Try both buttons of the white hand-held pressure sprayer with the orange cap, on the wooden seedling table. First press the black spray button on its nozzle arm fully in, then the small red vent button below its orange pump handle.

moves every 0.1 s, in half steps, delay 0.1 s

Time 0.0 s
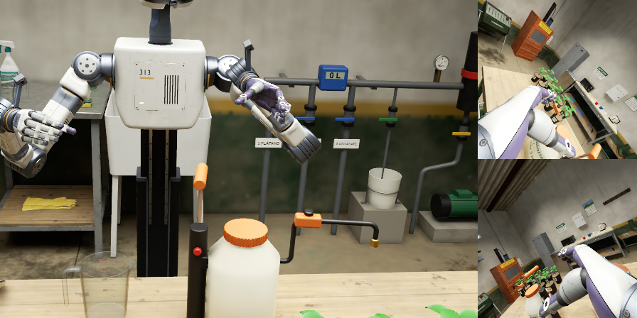C521 R401615587597522491499463407096t515488623i521606624m504606625r487607622l472604602e346670674 L520602618475520405403492524096t515512623i521394624m504394625r487393622l472396602e558653689

hold
Lt507496501i500497499m500499500
Lt537474501i501491496m500491499r500496499
Lt558443487i503475486m500478495r499487495l497496497
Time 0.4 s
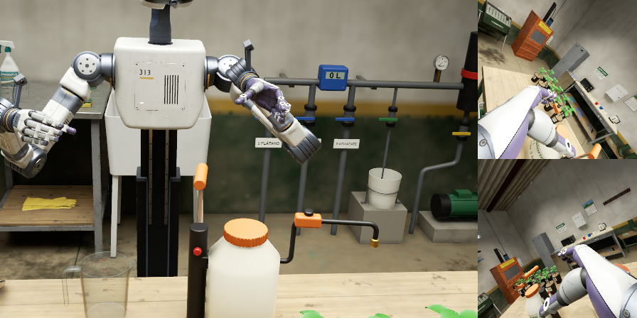C521 R401615587597522491499463407096t515488623i521606624m504606625r487607622l472604602e346670674 L520602618475520405403492524096t516511623i521394624m504394625r487393622l472396602e558653689

Lt551418467i505470479m500461483r497472485l494491493
Lt511411453i505470475m500464479r496469480l490484486
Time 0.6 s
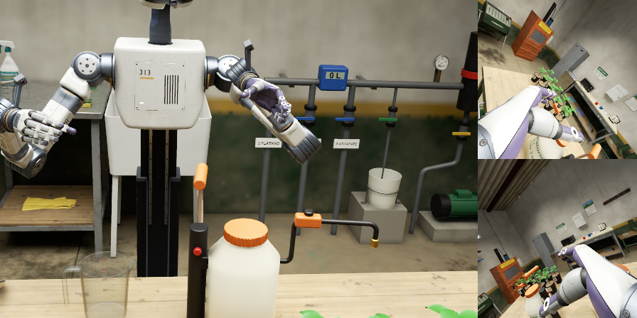C521 R401615587597522491499463407096t515488623i521606624m504606625r487607622l472604602e346670674 L520602618475520405403492524090t551489624i522385620m504384624r487388620l471395602e558653689

Lt486437463i503484485l491484485
Li501495495m501491491r498491492l494492492
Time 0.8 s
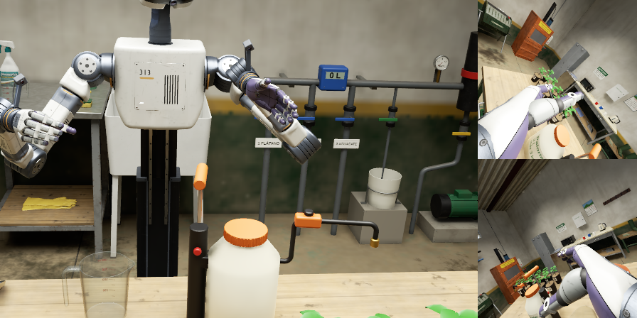C521 R401615587597522491499462407096t515488623i521606624m504606625r487607622l472604602e346670674 L520602618475520405403492524055t581431594i525365607m504356611r485367608l467389598e558653689

Lt487490496i499501501m500499499
Lt495506506i493525519m500526518r500509508l499501500
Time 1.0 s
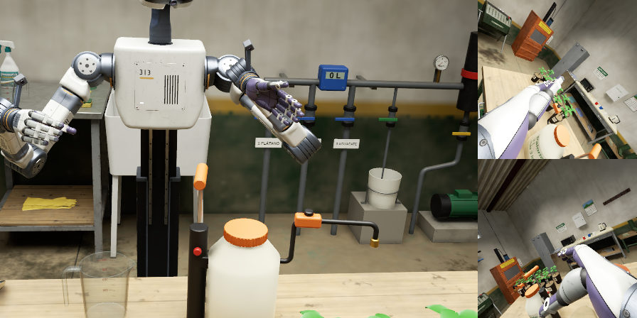C521 R401615587597522491499462407096t515488623i521606624m504606625r487607622l472604602e346670674 L520602618475520405403492524032t564401576i526359601m504348604r483358601l462381590e558653689

Lt492521512i491558526m499573520r502555520l502523512
Lt483535511i493578519m501600485r506593496l510561505
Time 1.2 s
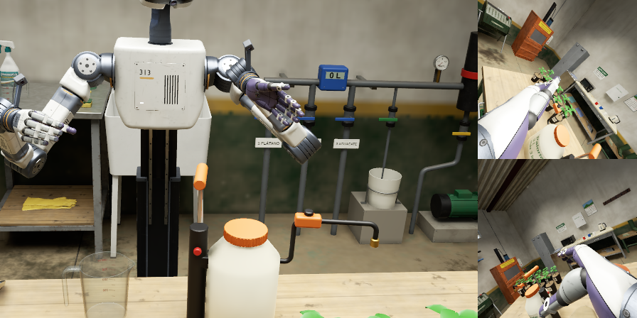C521 R401615587597522491499462407096t515488623i521606624m504606625r487607622l472604602e346670674 L520602618475520405403492524025t559400578i524366608m504353608r483359602l462383593e558653689

Lt471544501i497561506m502578455r506586461l515575476
Lt472537494m502536456r503547447l512552456
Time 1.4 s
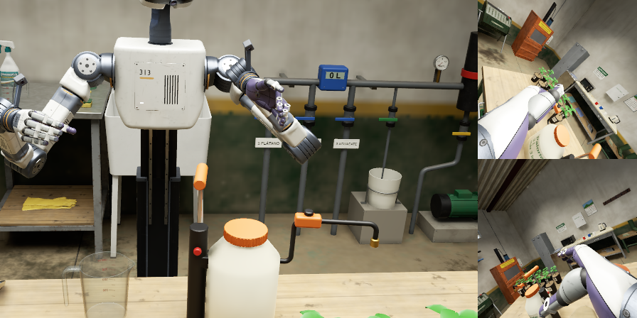C521 R401615587597522491499462407096t515488623i521606624m504606625r487607622l472604602e346670674 L520602618475520405403492524000t551417588i517416629m504420622r487413620l466409605e558653689

Lt480524493
Lt489512497i500503499m501502493r501501489l503502487
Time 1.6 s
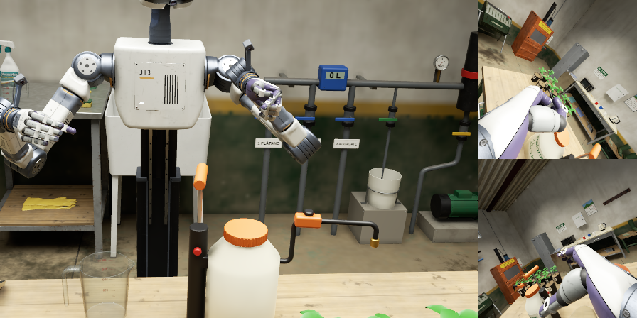C521 R401615587597522491499462407096t515488623i521606624m504606625r487607622l472604602e346670674 L520602618475520405403492524000t532444585i517445627m505455582r489459579l475460576e558653689

Lt496504498i500505499m500501495r500500497l501500495
Rm500498500 Lt498502499
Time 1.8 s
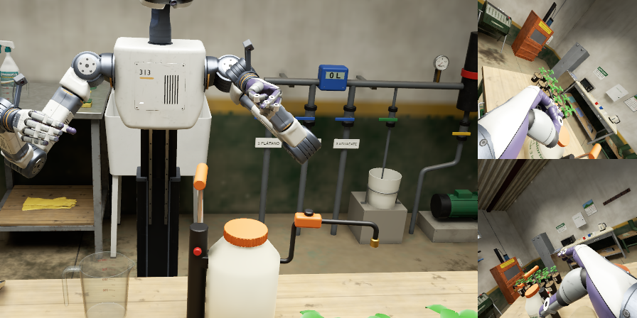C521 R401615587597522491499462407096t515488623i521606624m504606625r487607622l472604602e346670674 L520602618475520405403492524000t523454582i517447626m506456578r490460568l477462562e558653689

Ri498500500m500481499r500489501l500498501 Li500504499r500500499
Ri496500500m500456485r500458494l502476507
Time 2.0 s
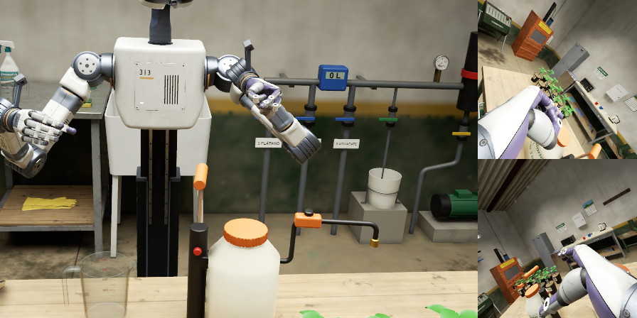C521 R401615587597522491499462407096t515488623i521606624m504606625r487607622l472604602e346670674 L520602618475520405403492524000t522455581i517450625m506457574r490460567l478462560e558653689

Ri495500500m502444462r502436467l506446496
Rm502458456r503448447l507438468
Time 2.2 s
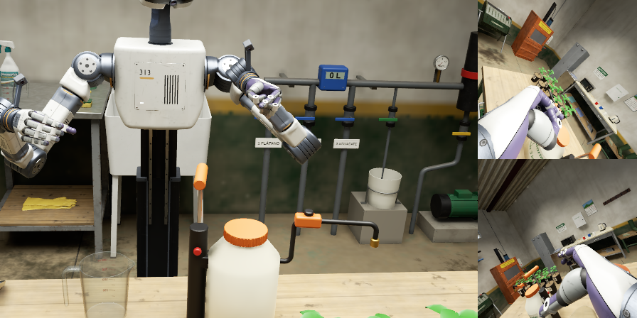C521 R401615587597522491499462407092t515488623i519606624m504585623r487591622l472598605e346670674 L520602618475520405403492524000t521456581i517452625m506457574r490460567l478462559e558653689

Ri498500500m502482468r502476456l504462454
Rl502488463
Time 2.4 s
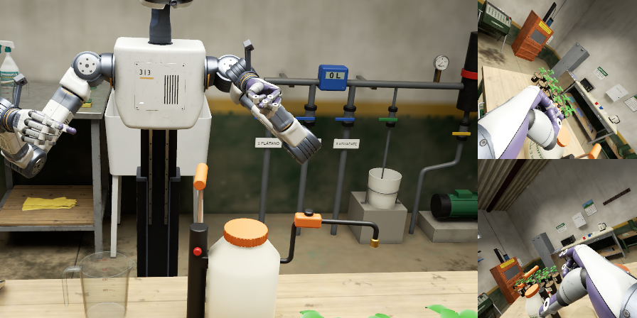C521 R401615587597522491499462407073t515488623i516605624m505548592r489543592l477551598e346670674 L520602618475520405403492524000t521456581i517452625m506457574r490460567l478462559e558653689

Rm500499494l500500484
Rm500500496r500501495l501500494
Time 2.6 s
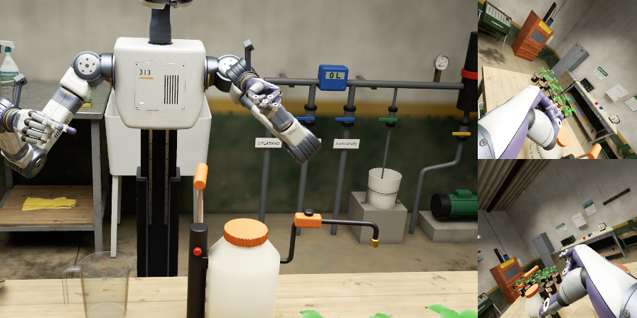C521 R401615587597522491499462407072t515488623i516605624m506544579r490540571l478539565e346670674 L520602618475520405403492524000t521456581i517452625m506457574r490460567l478462559e558653689

R513506491503500503500r500501496l501500498 L507502485502502492500
R532516478506500506500m500500498 L517504463506506479500
